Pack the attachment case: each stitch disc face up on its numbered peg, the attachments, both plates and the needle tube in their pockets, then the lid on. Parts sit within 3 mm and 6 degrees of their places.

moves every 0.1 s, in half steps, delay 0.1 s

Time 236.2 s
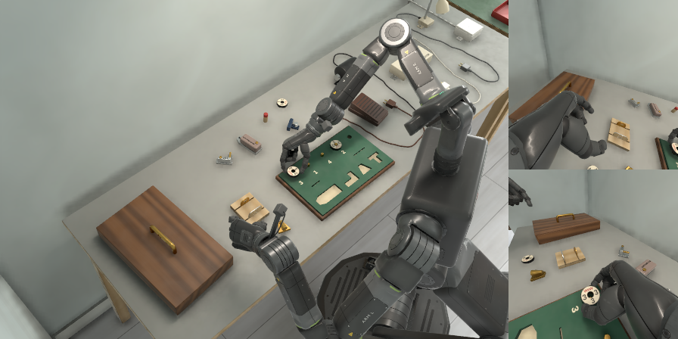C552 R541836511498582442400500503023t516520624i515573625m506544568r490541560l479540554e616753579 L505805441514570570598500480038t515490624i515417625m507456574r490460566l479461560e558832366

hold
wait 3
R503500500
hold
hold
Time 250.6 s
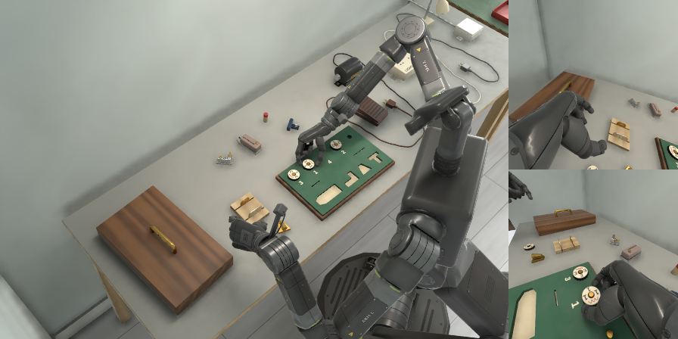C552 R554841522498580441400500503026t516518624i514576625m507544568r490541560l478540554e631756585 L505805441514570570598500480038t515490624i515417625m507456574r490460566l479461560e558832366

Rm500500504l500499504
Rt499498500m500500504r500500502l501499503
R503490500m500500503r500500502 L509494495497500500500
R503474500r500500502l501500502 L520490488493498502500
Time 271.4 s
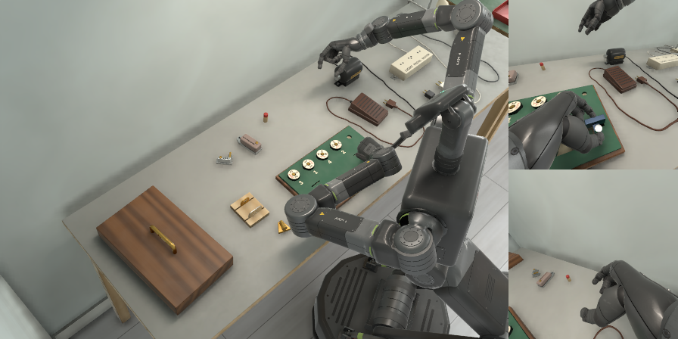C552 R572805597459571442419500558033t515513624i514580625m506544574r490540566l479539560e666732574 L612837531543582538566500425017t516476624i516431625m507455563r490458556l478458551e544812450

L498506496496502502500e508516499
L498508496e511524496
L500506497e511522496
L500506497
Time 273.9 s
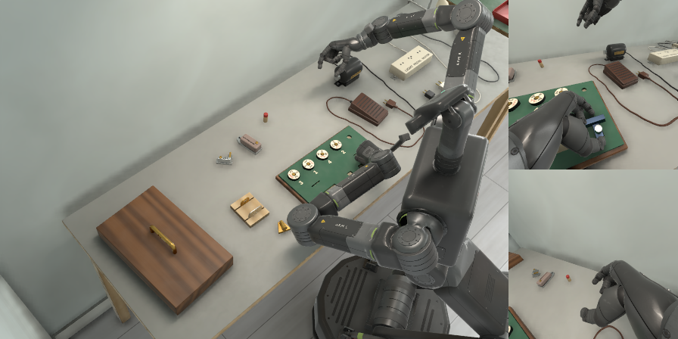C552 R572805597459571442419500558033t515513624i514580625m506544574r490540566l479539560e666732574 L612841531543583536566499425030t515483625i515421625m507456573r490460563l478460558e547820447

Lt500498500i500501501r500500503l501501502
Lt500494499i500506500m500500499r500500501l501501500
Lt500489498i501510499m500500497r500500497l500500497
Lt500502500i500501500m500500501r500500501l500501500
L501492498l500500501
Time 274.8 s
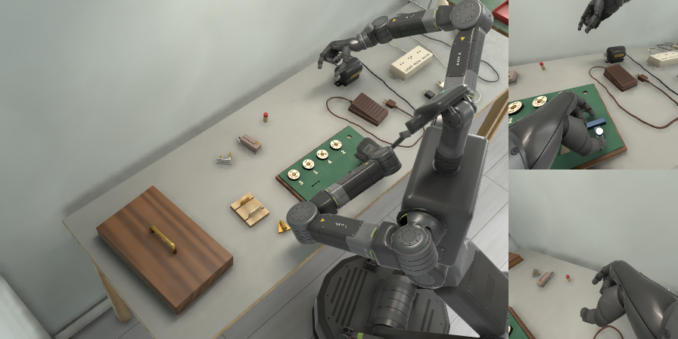C552 R572805598459571442419500558033t515513624i514580625m506544574r490540566l479539560e666732574 L611836530543583536566499425029t515484625i515423626m507456574r490460566l479461560e546818448

L424474454502508501500e444474423
L408490442500508500500e440476394
L403496439501508498500e448478380
L407498437501510498500
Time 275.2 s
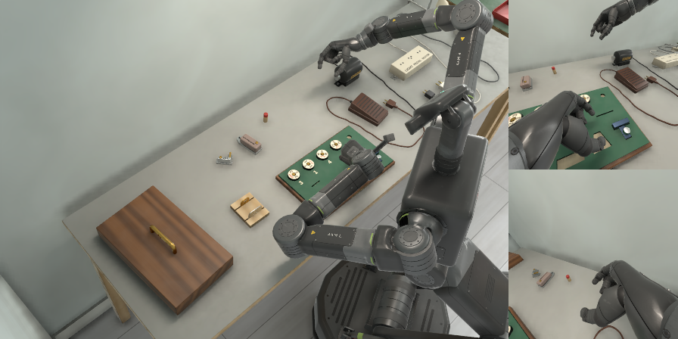C552 R572805597459571442419500558033t515513624i514580625m506544574r490540566l479539560e666732574 L595831521544583534562499422029t515484624i515423626m507456574r490460566l479461560e536813433

L408498435500510500500
L408498432500510500500
L409498431500510500500
L408498430501510498500e500458376
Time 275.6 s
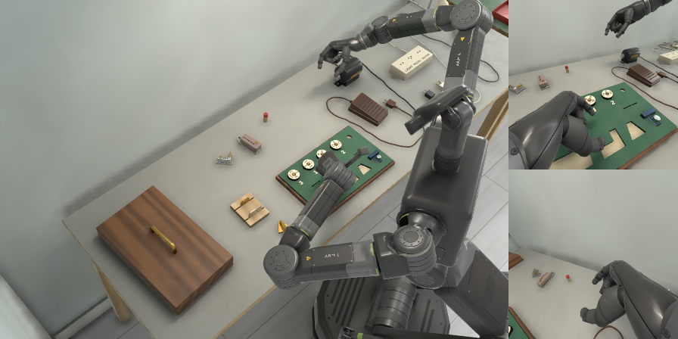C552 R572805597459571442419500558033t515513624i514580625m506544574r490540566l479539560e666732574 L576832508547583531556499417029t515484624i515423626m507456574r490460566l479461560e529808408

L412498431501508498500e507454387
L413498426500508500500
L414498425500510500500
L416496423500510500500
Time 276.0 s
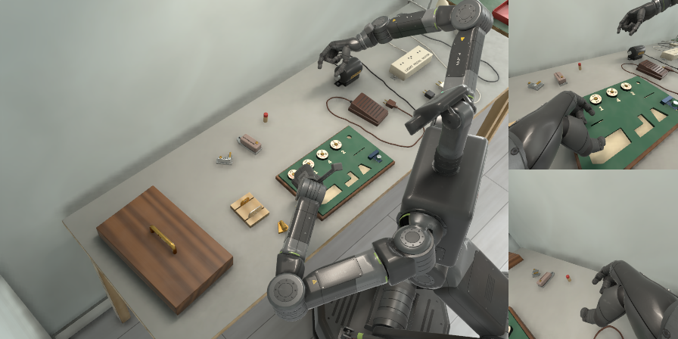C552 R572805597459571442419500558033t515513624i514580625m506544574r490540566l479539560e666732574 L558831493549582529551499414029t515484624i515423626m507456574r490460566l479461560e530800383

L417498422500510500500
L418498420500510500500
L421500420500510500500
L424500420502510501500
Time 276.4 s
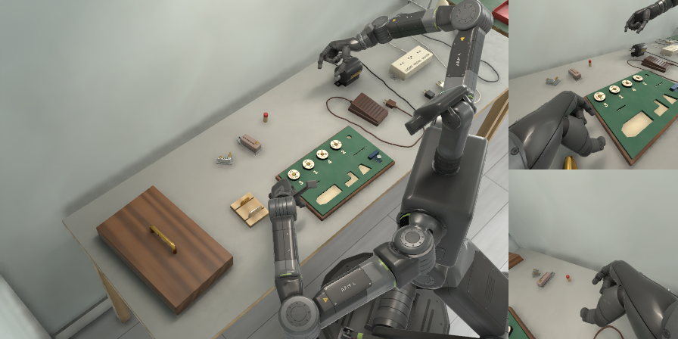C552 R572805597459571442419500558033t515513624i514580625m506544574r490540566l479539560e666732574 L540831478551582526546500411029t515484624i515423626m507456574r490460566l479461560e536795367

L434500426500510500500
L444502436500508500500
L455508448500506500500
L471514463
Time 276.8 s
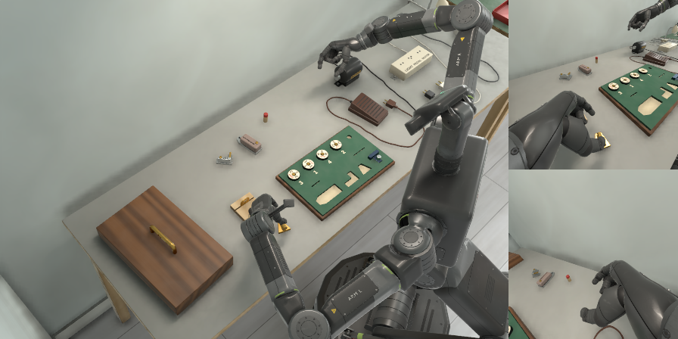C552 R572805597459571442419500558033t515513624i514580625m506544574r490540566l479539560e666732574 L527832464552582523541500409029t515484624i515423626m507456574r490460566l479461560e541795359

L482518478500502500500
L492514491
hold
hold
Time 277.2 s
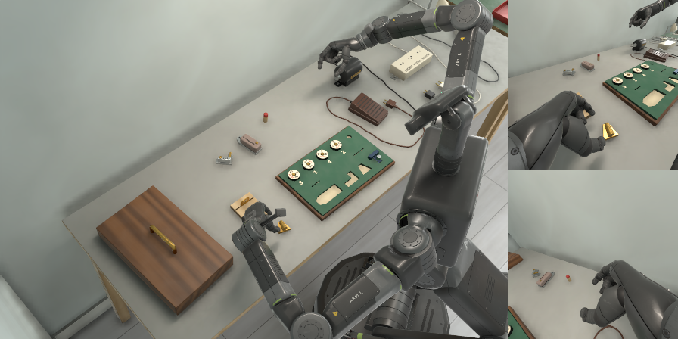C552 R572805597459571442419500558033t515513624i514580625m506544574r490540566l479539560e666732574 L523835460553582523539500408029t515484624i515423626m507456574r490460566l479461560e542796358

hold
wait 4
L503498500
hold
hold
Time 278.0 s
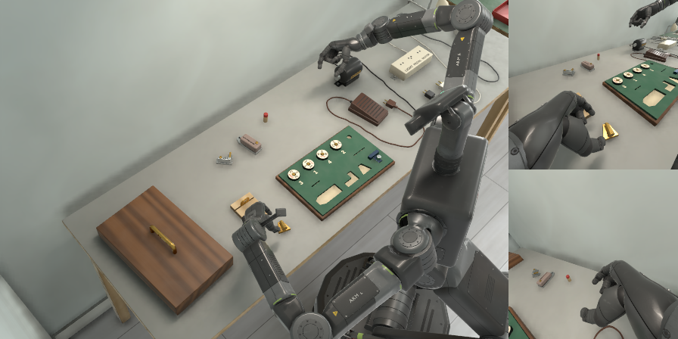C552 R572805597459571442419500558033t515513624i514580625m506544574r490540566l479539560e666732574 L523835460553582523539500408029t515484624i515423626m507456574r490460566l479461560e542796358

hold
L510504503
L521510506500502500500e499498502
L529520508
L531524510500502500500
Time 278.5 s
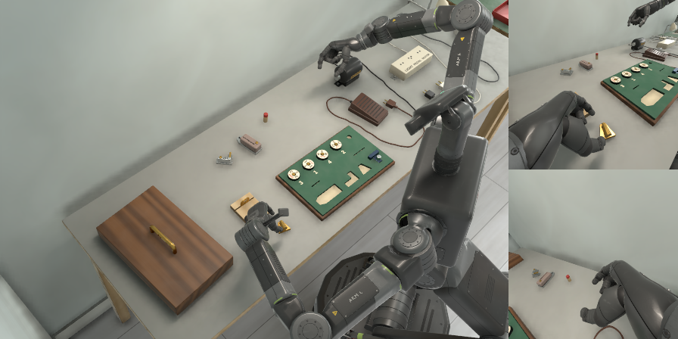C552 R572805597459571442419500558033t515513624i514580625m506544574r490540566l479539560e666732574 L526837461553582522539500408029t515484624i515423626m507456574r490460566l479461560e542796358

L526532509
L521532506t500497500i500503500
L512526502t500496499i500505499
L506518499t500498500i500502500
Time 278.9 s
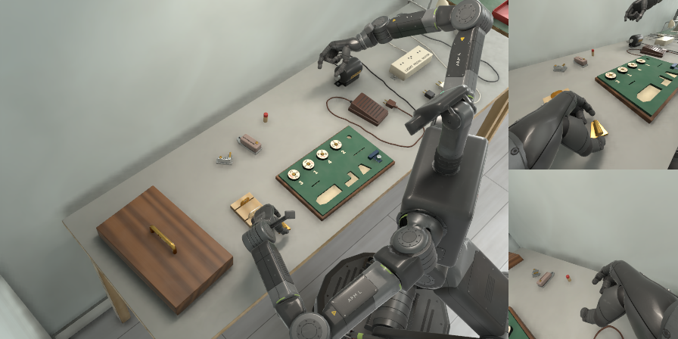C552 R572805597459571442419500558033t515513624i514580625m506544574r490540566l479539560e666732574 L531843463553582522538500408027t515482624i515424626m507456574r490460566l479461560e543798358

L501508498t500497500i500504500
Lt500493499i500507499m500500498r500499498l500500498
Lt500500501i500499500m499500500r500499500l501500500
Lt500498500i500503500r500500501l500500501
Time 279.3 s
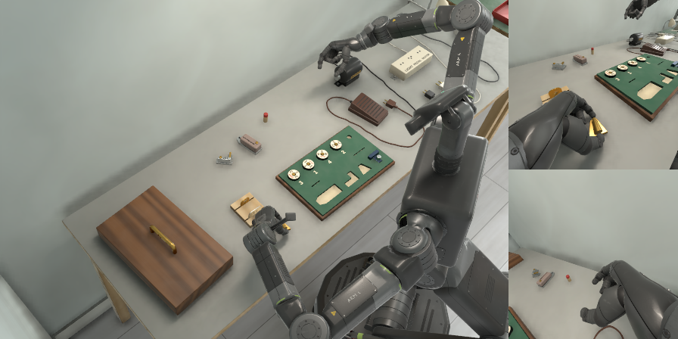C552 R572805597459571442419500558033t515513624i514580625m506544574r490540566l479539560e666732574 L531845463553582522538500408018t515477624i515431625m507456573r490460565l478461559e543799358

Lt500493501i500504501m500500501
Lt500495500i500507500
Lt500495499i500505499r500500499l500500499
Lt500491497i501509497m500500497r500500497l501500497
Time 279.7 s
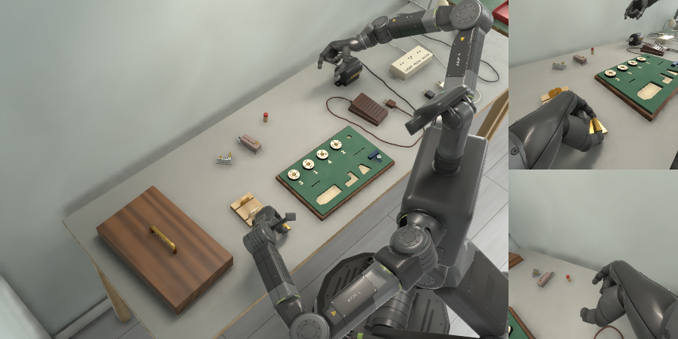C552 R572805597459571442419500558033t515513624i514580625m506544574r490540566l479539560e666732574 L531845463553582522538500408015t515474625i515432626m506457574r490460566l478461560e543799358

Lt501486496i502512496
Lt501487497m500500497r500500497l501499497
Lm500500497r500500497
Lm500500497r500500497l500500498
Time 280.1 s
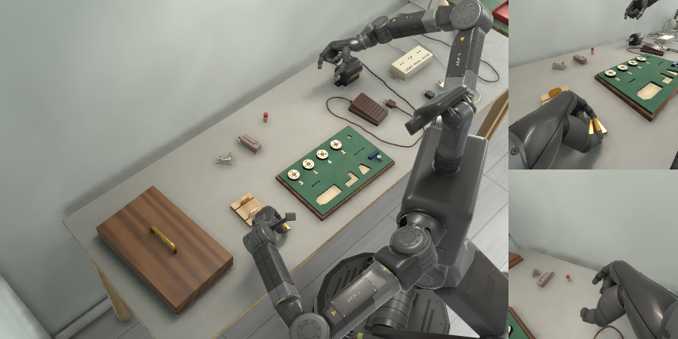C552 R572805597459571442419500558033t515513624i514580625m506544574r490540566l479539560e666732574 L531845463553582522538500408013t515473624i516433625m506456571r490460563l479461557e543799358

Lm500500497r500500497l500500498
hold
Lm500500497r500499497l500499498
hold
Lt502487497m500500497l500499498
Lr499499498l500499498
L501496498
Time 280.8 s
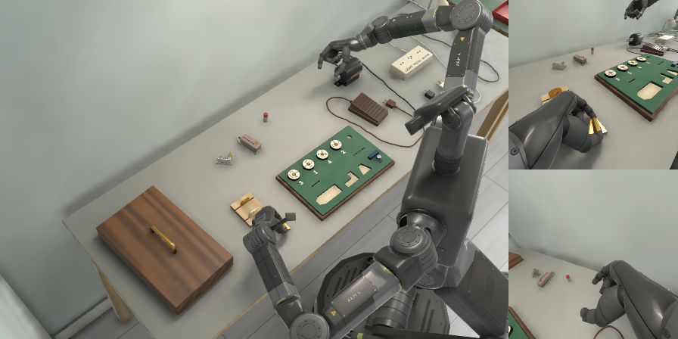C552 R572805597459571442419500558033t515513624i514580625m506544574r490540566l479539560e666732574 L531845463553582522538500408013t515473624i516433625m506456565r490459558l478459553e543799358

L501484498m500499499r500499499
L502468501
L505450512t501488497m500499499r500498499
L512440530500498500500
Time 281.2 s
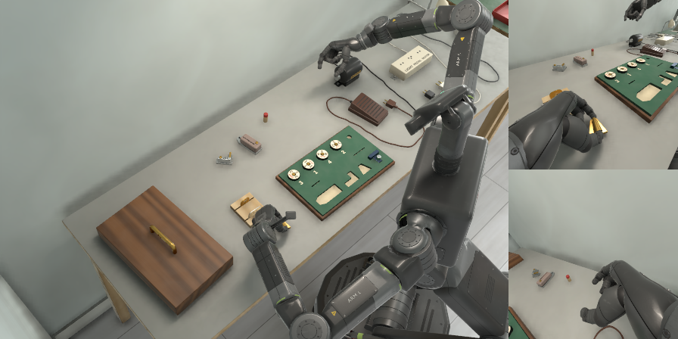C552 R572805597459571442419500558033t515513624i514580625m506544574r490540566l479539560e666732574 L531842463553582522538500408014t515473624i516433625m506456563r490458556l478458551e543798358

L524446559500494500500e471484536
L535462583500492500500e461490554
L548480593500490500500e459496562
L555490597500488500500e460502571
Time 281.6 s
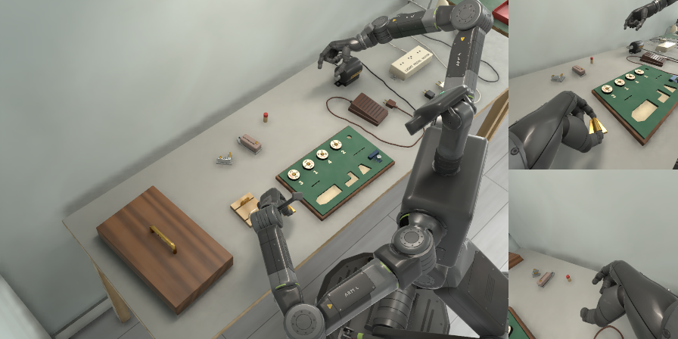C552 R572805597459571442419500558033t515513624i514580625m506544574r490540566l479539560e666732574 L535832474552582523541500409014t515473624i516433625m506455563r490457556l478458551e537795364

L562494592502488501500e465504575
L568496587503488500500
L575496579501486498500
L580498576500486500500
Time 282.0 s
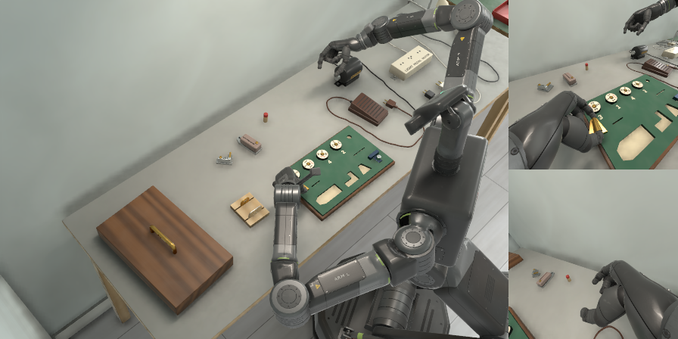C552 R572805597459571442419500558033t515513624i514580625m506544574r490540566l479539560e666732574 L547831493550582527548500412014t515473624i516433625m506455563r490457556l478458551e530796380

L586498568500486500500
L593498560500486500500
L599496553502486501500
L601496547502486501500
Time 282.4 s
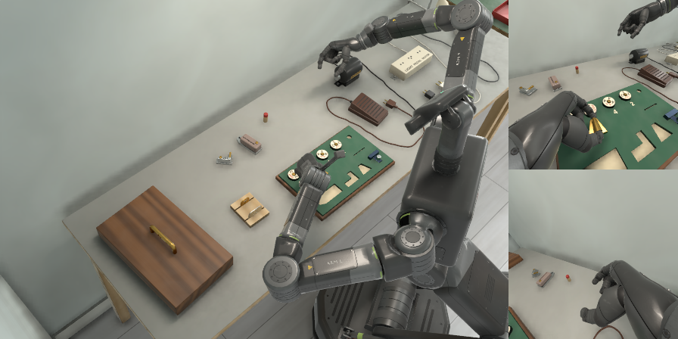C552 R572805597459571442419500558033t515513624i514580625m506544574r490540566l479539560e666732574 L565832508548582531556499417014t515473624i516433625m506455563r490457556l478458551e527802398

L603498538501488498500e515532605
L604498531501488498500
L599498521500490500500
L589502514500490500500
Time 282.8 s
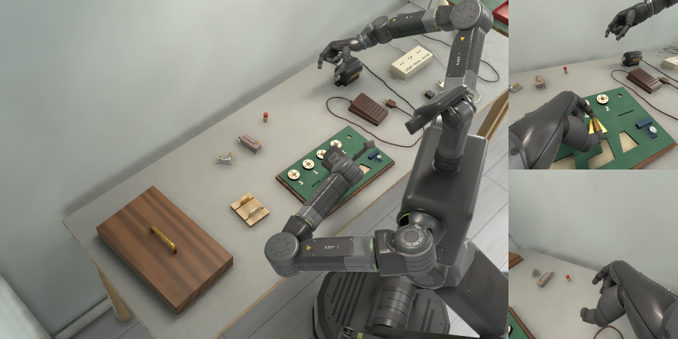C552 R572805597459571442419500558033t515513624i514580625m506544574r490540566l479539560e666732574 L585831517545582536563500422014t515473624i516433625m506455563r490457556l478458551e530809419

L571512509
L552522503500496500500e526524547
L526524500e515516523
L511520499e508512506
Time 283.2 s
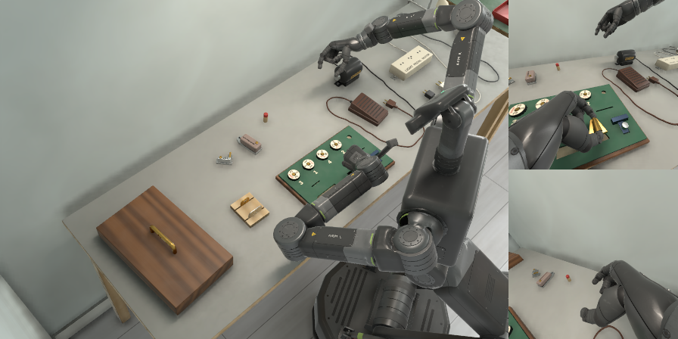C552 R572805597459571442419500558033t515513624i514580625m506544574r490540566l479539560e666732574 L600834519543582538567500426014t515473624i516433625m506455563r490457556l478458551e537815433

L501512498e504506498
hold
hold
hold
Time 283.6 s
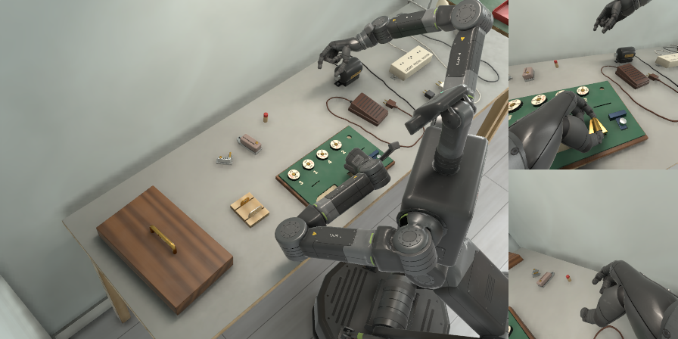C552 R572805597459571442419500558033t515513624i514580625m506544574r490540566l479539560e666732574 L601837519543582538567499426014t515473624i516433625m506455563r490457556l478458551e538817433

hold
L500502497499500502500
L498506499497500503500
L498508499
L500506497
L500506497
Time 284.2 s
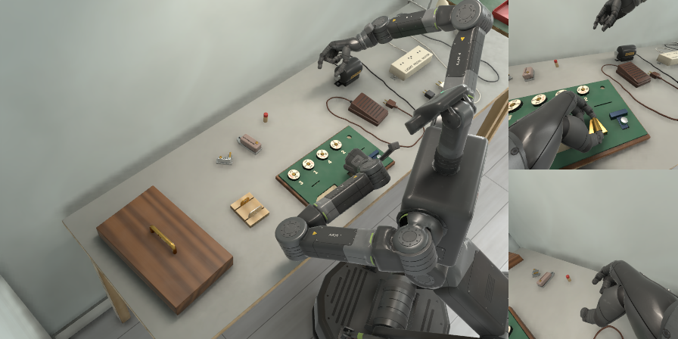C552 R572805597459571442419500558033t515513624i514580625m506544574r490540566l479539560e666732574 L601838519542583537567500426014t515473624i516433625m506455563r490457556l478458551e538817434

L501504498
L501504498
L501504498
L500502497
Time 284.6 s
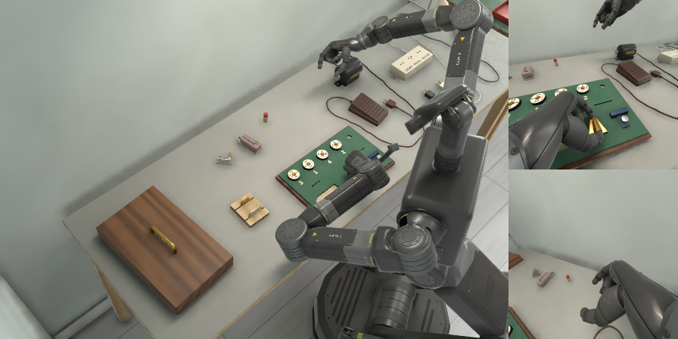C552 R572805597459571442419500558033t515513624i514580625m506544574r490540566l479539560e666732574 L601840519542583537567499426014t515473624i516433625m506455563r490457556l478458551e538818433

hold
Lt502487497
hold
hold
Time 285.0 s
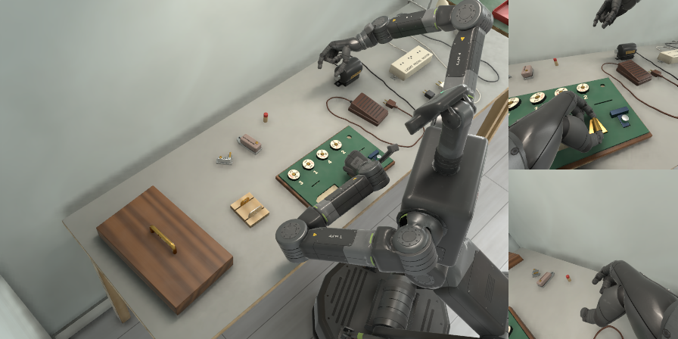C552 R572805597459571442419500558033t515513624i514580625m506544574r490540566l479539560e666732574 L601840519542583537567499426014t515473624i516433625m506455563r490457556l478458551e538818433

L501500498
L501502498t501491498i500509498
L501504498t500497499i500503499
L500502497t500501500i500499500
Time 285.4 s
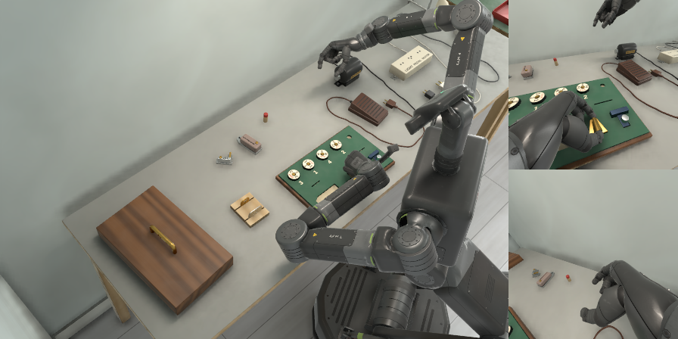C552 R572805597459571442419500558033t515513624i514580625m506544574r490540566l479539560e666732574 L601841519542583537567499426014t516473624i515433625m506455563r490457556l478458551e538818433

Lt500501500i501499500
Lt500502500i501498500
Lt500502500i500498500
Lt500504500i500496500
Lt500505500i500497500m500501503r500502502l500501502
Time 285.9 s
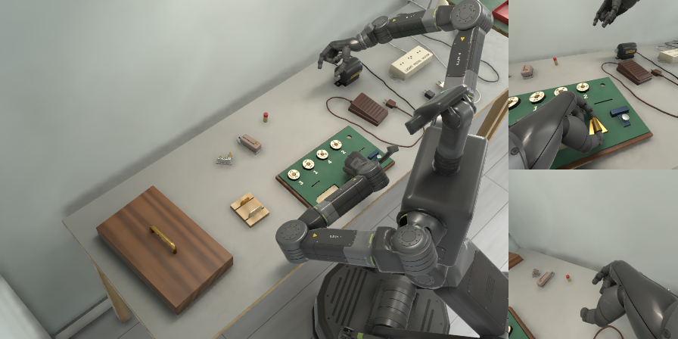C552 R572805597459571442419500558033t515513624i514580625m506544574r490540566l479539560e666732574 L601841519542583537567499426017t516475624i516430625m506455563r490457556l478458551e538818433

Li500498500m500501506r500501504l500501503
Lm500500506r500502507l501503504
Li499499500m500500506l501501505
Lm500500505r500500504
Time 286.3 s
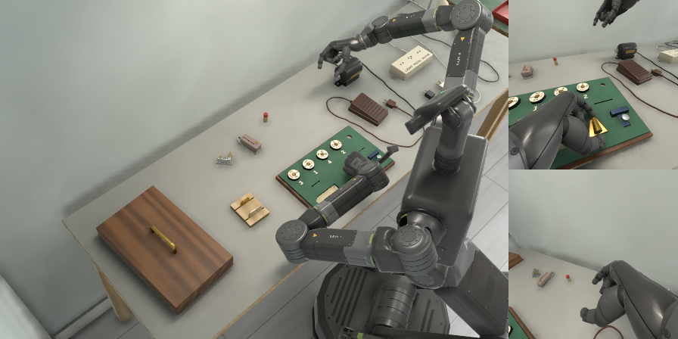C552 R572805597459571442419500558033t515513624i514580625m506544574r490540566l479539560e666732574 L601841519542583537567499426023t515480624i516427625m506456568r490459560l478460554e538818432

Lm500501504r500500502l500500503
Lr500500502
Ll500500502
Lr500500502
Lr500501501
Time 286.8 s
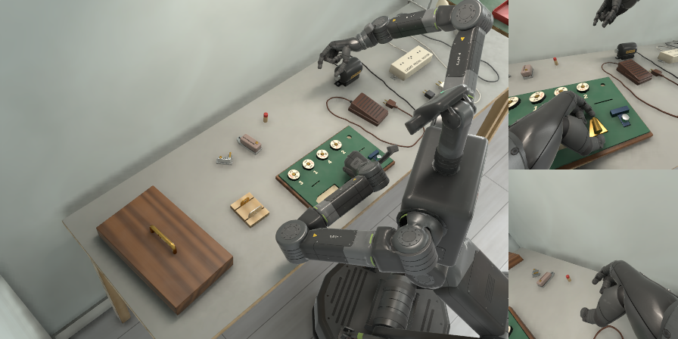C552 R572805597459571442419500558033t515513624i514580625m506544574r490540566l479539560e666732574 L601841519542583537567499426024t515480624i515426625m506457574r490459565l478461559e538818432

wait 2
R501494498500502503500
R500488503498504506500
R501482506495508509500
R501478508493512512500
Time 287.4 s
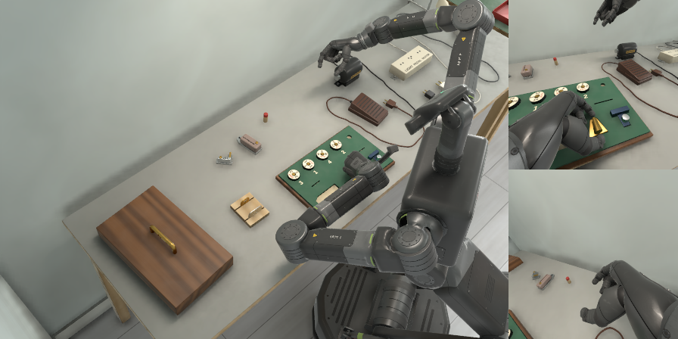C552 R572804598456569442420499560033t515513624i514580625m506544574r490540566l479539560e667732574 L601841519542583537567499426024t515480624i515426625m506457574r490460566l478461560e538818432

R501474511490518515500e530514501
R503470515488520518500e533516501
R503466518485522521500e537520502
R505464519481524523500e542526503
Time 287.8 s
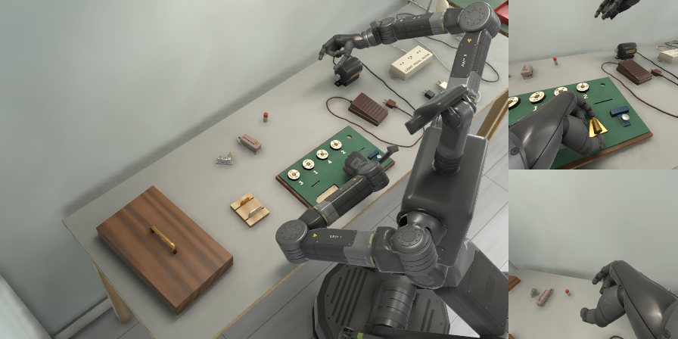C552 R572798601442559444428495569033t515513624i514580625m506544574r490540566l479539560e673735574 L601841519542583537567499426024t515480624i515426625m506457574r490460566l478461560e538818432

R505464522477528525500e544532503
R505466522474528525500e543538504
R505468519470528527500e545544505
R503470518466528526500
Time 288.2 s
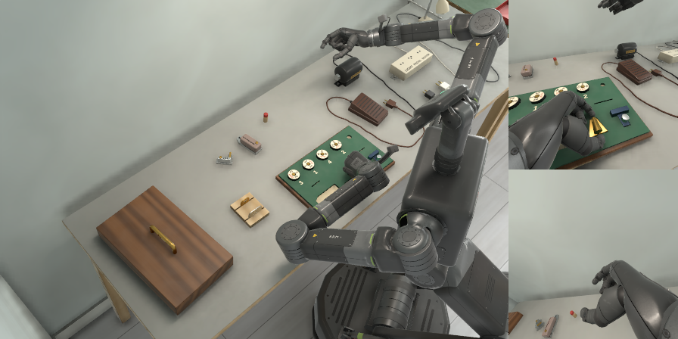C552 R572791607423538449444496583033t515513624i514580625m506544574r490540566l479539560e681741574 L601841519542583537567499426024t515480624i515426625m506457574r490460566l478461560e538818432

R501476514461526525500
R498482509458524523500
R493490502457520521500
R490498500459518515500
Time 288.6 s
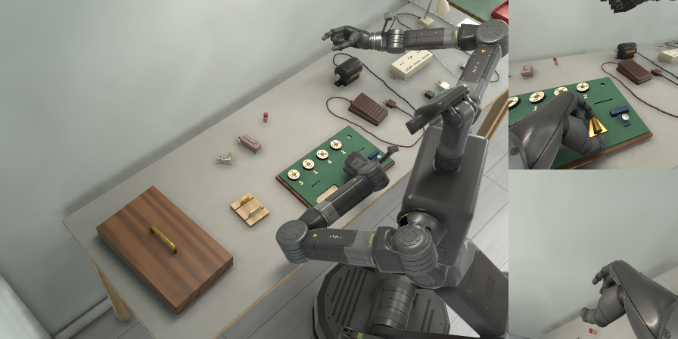C552 R572786610411514457458509590033t515513624i514580625m506544574r490540566l479539560e690751576 L601841519542583537567499426024t515480624i515426625m506457574r490460566l478461560e538818432

R489510504467516502500e514554509
R494524508483514483500e511548509
R503536513497510466500e510538503
R514544509505502455500e509532502
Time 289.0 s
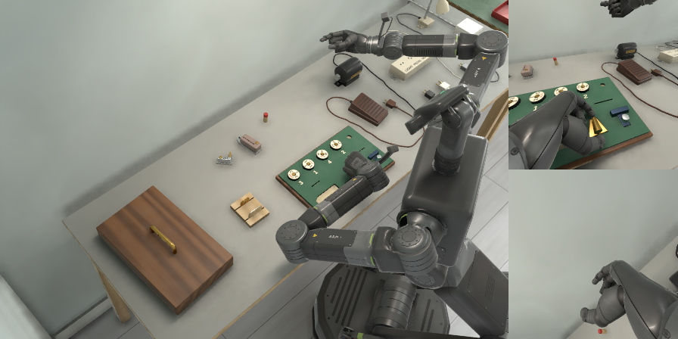C552 R570789612406506466469530590033t515513624i514580625m506544574r490540566l479539560e693763577 L601841519542583537567499426024t516480624i515426625m506457574r490460566l478461560e538819432

R522546505509496451500e506532502
R524542489506486451500e506528502
R531540478505480453500e503526503
R533532465503474456500e500524503
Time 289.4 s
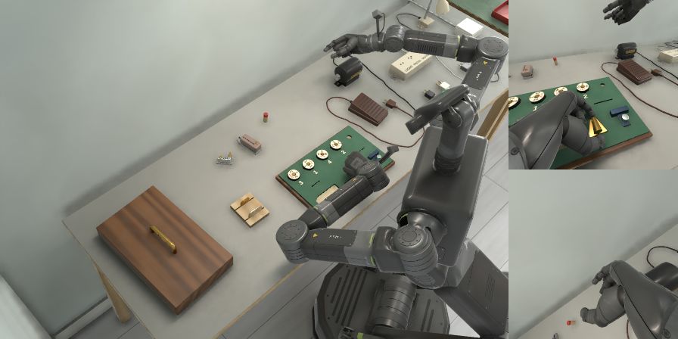C552 R575799612415537463476535590033t515513624i514580625m506544574r490540566l479539560e694769578 L601841519542583537567500426024t516480624i515426625m506457574r490460566l478461560e538818432

R537526455503466458500e500526503
R536518447504456464500e496524505
R527510448507448475500e487526510
R508504455512446489500
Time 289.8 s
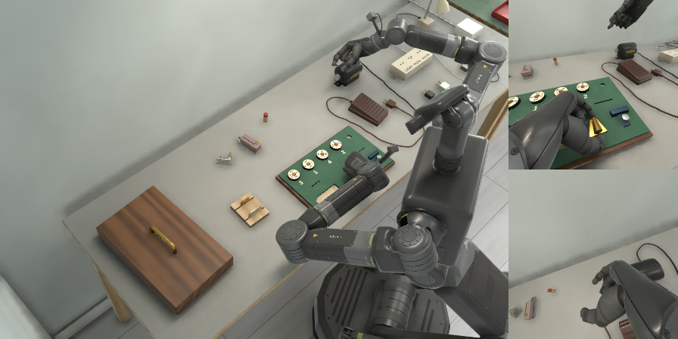C552 R583806602440559445463541584033t515513624i514580625m506544574r490540566l479539560e695774578 L601841519542583537567499426024t516480624i515426625m506457574r490460566l478461560e538818432

R490496468517450504500
R476496478521458512500
R469492487522464518500
R468492495522470521500
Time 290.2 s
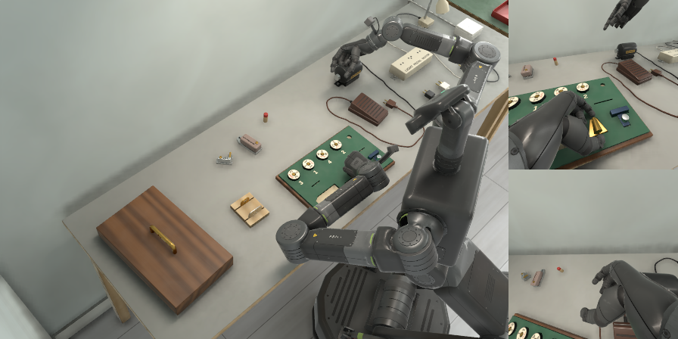C552 R581806596458565436437530572033t515513624i514580625m506544574r490540566l479539560e691777580 L601841519542583537567499426024t516480624i515426625m506457574r490460566l478461560e538818432

R470494499522476521500
R474496500519482518500
R476494498517484517500
R479494501515488513500
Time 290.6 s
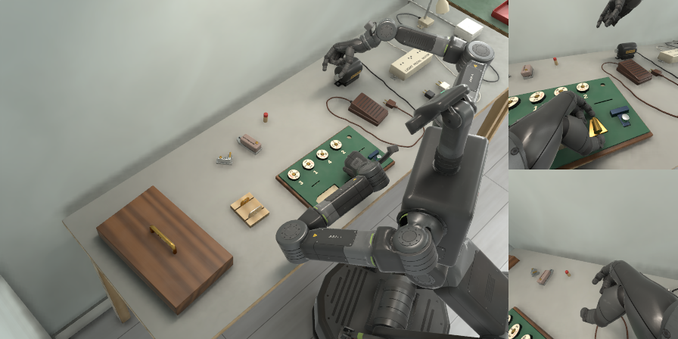C552 R575805596460569439423511563033t515513624i514580625m506544574r490540566l479539560e687778582 L601841519542583537567499426024t516480624i515426625m506457574r490460566l478461560e538818432

R484496500512492510500
R490496500508494506500
R496496499505496504500
hold
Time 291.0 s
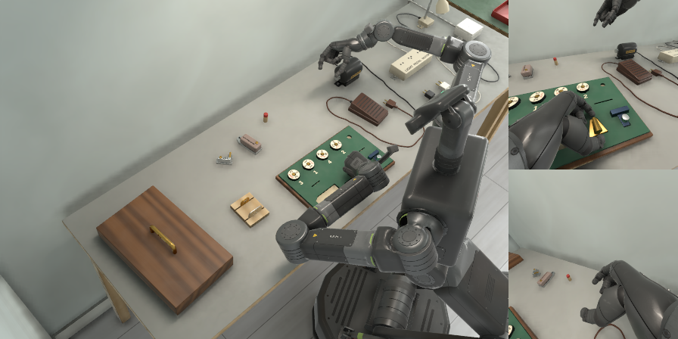C552 R572805597460571442419501558033t515513624i514580625m506544574r490540566l479539560e685778583 L601841519542583537567499426024t516480624i515426625m506457574r490460566l478461560e538818432

hold
hold
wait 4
R492486491t500496500i500504500 L501482498
R480476484500496500500 L500464497
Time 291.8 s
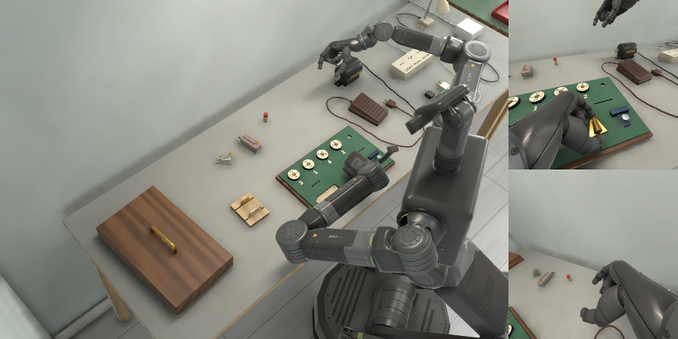C552 R572805597459571442419500558033t515513624i514580625m506544574r490540566l479539560e685778584 L601841519542583537567499426024t516480624i515426625m506457574r490460566l478461560e538818432

R458476469499492502500t500497500 L497440497e489464522
R440484456499488502500 L490424497e484452523
R419492444500486500500 L473408498500496500500e480442515
R407494437500484500500e414502523 L454404496501494498500e476442498
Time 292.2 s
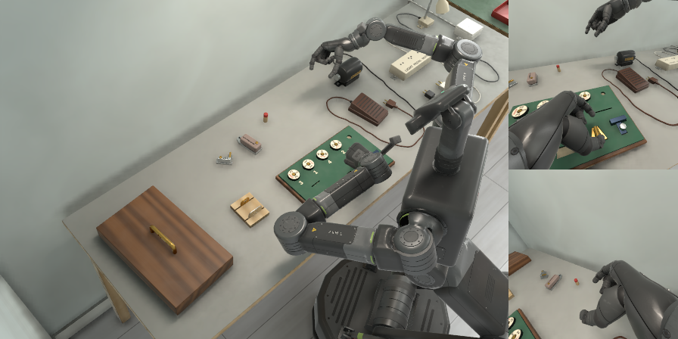C552 R565801592462570440416500554039t515510624i514583625m506544574r490540566l479539560e679779586 L600831519542583537567500426024t516480624i515426625m506457574r490460566l478461560e536812436

R404496431500482500500 L434410492503492500500
R402496430500482503500 L419420488503490500500
R402498430500482503500 L407432484503488497500
R405498433499484502500 L403446480503488497500
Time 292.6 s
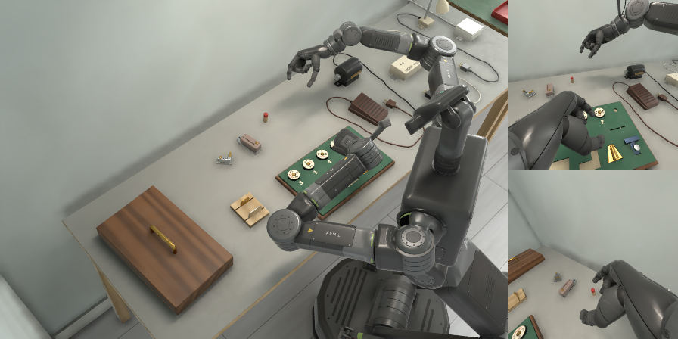C552 R543801577470570435409500541039t515510624i514583625m506544574r490540566l479539560e659780591 L585811518540582541572500431024t516480624i515426625m506457574r490460566l478461560e531802432

R406498431500484500500 L398458476504486498500
R405500430500484500500e392498487 L396468469504486498500e486488419
R404502431499482502500e390500480 L395476461505484497500e490492411
R405504433499484502500e392504471 L396480454505484497500
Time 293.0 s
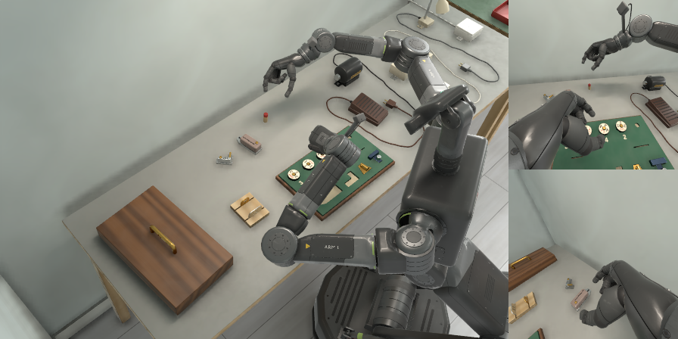C552 R523802564479569431405501530039t515510624i514583625m506544574r490540566l479539560e637781590 L564803514537580547578500438024t516480624i515426625m506457574r490460566l478461560e527798417

R407514434499484502500e391512463 L401488447504484498500
R405520433499484502500 L400490442504484498500
R410534437502484501500 L410496434504484498500
R414544438502486501500 L413498426504482498500
